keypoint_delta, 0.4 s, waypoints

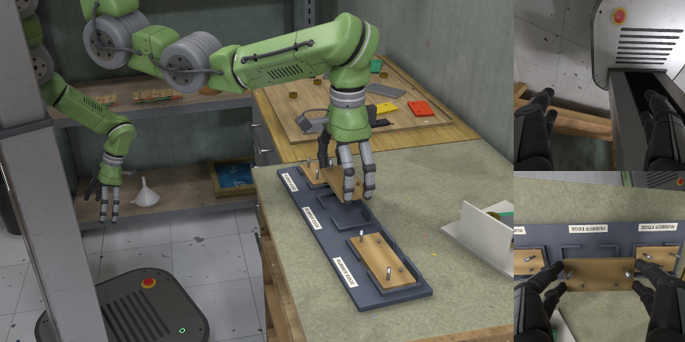R 134 523 862, 0 100 1, -26 -1 97, 101, tips 18 -59 147, 18 58 147, -18 58 147, -18 -59 147. L -522 913 1386, -36 91 -22, 54 0 -84, 126, tips 18 74 147, 18 -74 147, -18 -74 147, -18 74 147. Base. Camera 1465, -3 50 86, 100 5 0

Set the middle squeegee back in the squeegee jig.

R497502479496499512505501484t500516501i500475501m500475501r500527501 L500500500500500500500501501 B500500500
